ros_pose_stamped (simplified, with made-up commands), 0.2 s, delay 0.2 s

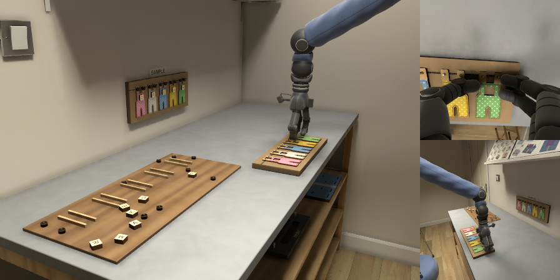R 731 -777 22, 1 -1 -100, 7 -100 1, 36, tips 0 -30 159, 15 28 160, -15 28 160. Base. Camera 283 590 418, 50 -82 -28, -85 -52 1
pose: {position: {x: 0.7312, y: -0.7768, z: 0.0219}, orientation: {x: 0.999, y: 0.034, z: 0.004, w: 0.006}}
gripper: {position: 0.0360}
thumb: {thumb_x: 0.0000, thumb_y: -0.0303, thumb_z: 0.1589}
index: {index_x: 0.0152, index_y: 0.0282, index_z: 0.1599}
middle: {middle_x: -0.0152, middle_y: 0.0282, middle_z: 0.1599}
base: {forward: 0.0000, left: 0.0000, turn_left: 0.000}

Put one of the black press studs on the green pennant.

pose: {position: {x: 0.7338, y: -0.7726, z: 0.0387}, orientation: {x: 0.999, y: 0.034, z: 0.004, w: 0.006}}
gripper: {position: 0.0320}
thumb: {thumb_x: 0.0000, thumb_y: -0.0277, thumb_z: 0.1574}
index: {index_x: 0.0152, index_y: 0.0267, index_z: 0.1594}
middle: {middle_x: -0.0152, middle_y: 0.0266, middle_z: 0.1594}
